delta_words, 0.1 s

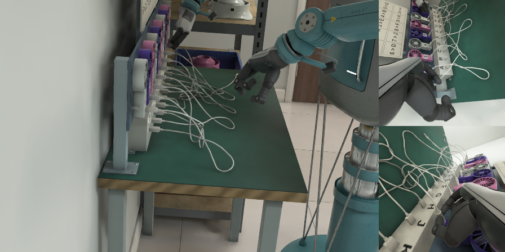R -30 471 1770, -47 88 2, -4 1 -100, 1, tips 18 35 107, 19 57 108, 7 45 61. L 146 404 1123, -43 87 -24, 48 -1 -88, 18, tips 17 -24 106, 17 -70 108, 7 -44 75. Base. Camera 605, 2 39 92, 100 -6 0

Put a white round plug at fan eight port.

R left 2 close 1t501511493i502489493m500500500 L right 0 close 1t500500500i500500500m500500500
